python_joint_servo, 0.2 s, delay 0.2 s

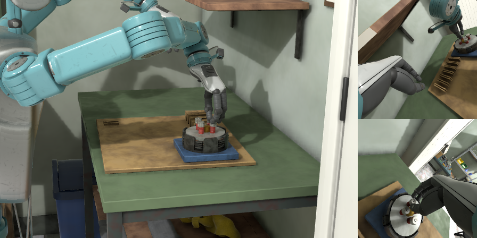R joints 137 35 -120 90 90 -107 138, 579 -316 113, 0 1 -100, -4 -100 -1, 15, tips 13 32 124, 24 61 125, 6 63 125. L joints 145 26 -110 89 -72 44 -158, 623 25 235, 13 -12 -98, -73 66 -17, 1, tips 16 -35 124, 16 -59 125, 7 -43 74. Torso joints 139. Base. Camera -154 -1614 561, 42 86 -29, 90 -44 1
right.servo_j([2.391, 0.613, -2.099, 1.576, 1.575, -1.861, 2.401])
right.gripper.move(0.015)
right.move_thumb(0.013, 0.032, 0.124)
right.move_index(0.024, 0.061, 0.125)
right.move_middle(0.006, 0.063, 0.125)
left.servo_j([2.525, 0.449, -1.928, 1.550, -1.263, 0.766, -2.766])
left.gripper.move(0.001)
left.move_thumb(0.016, -0.035, 0.124)
left.move_index(0.016, -0.059, 0.125)
left.move_middle(0.007, -0.043, 0.074)
torso.move(0.139)
base.move(0.000, 0.000, 0.000)

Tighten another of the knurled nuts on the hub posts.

right.servo_j([2.476, 0.797, -2.110, 1.862, 1.353, -1.633, 1.969])
right.gripper.move(0.016)
right.move_thumb(0.014, 0.032, 0.124)
right.move_index(0.023, 0.062, 0.125)
left.servo_j([2.523, 0.449, -1.928, 1.549, -1.264, 0.764, -2.766])
left.move_thumb(0.016, -0.034, 0.124)
